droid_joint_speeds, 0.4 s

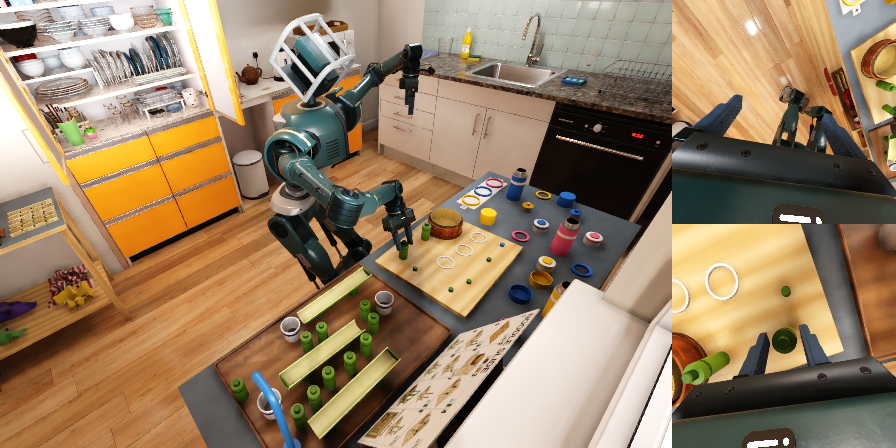R joints 87 36 -111 117 -124 81 -59, 429 -160 84, 32 -19 -93, -53 -85 -1, 43. L joints 147 80 -111 119 -63 115 -116, 302 359 388, 1 0 -100, 34 -94 1, 110. Torso joints 366. Base. Camera 596 -1062 896, -34 71 -62, 92 39 -6

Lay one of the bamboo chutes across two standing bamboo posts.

[0.24, 0.11, 0.24, 0.14, 0.43, 0.34, 0.21, 0.61, 0.00, 0.00, 0.00, 0.00, 0.00, 0.00, 0.00, 0.00, 0.000, 0.000, 0.000, 0.000]
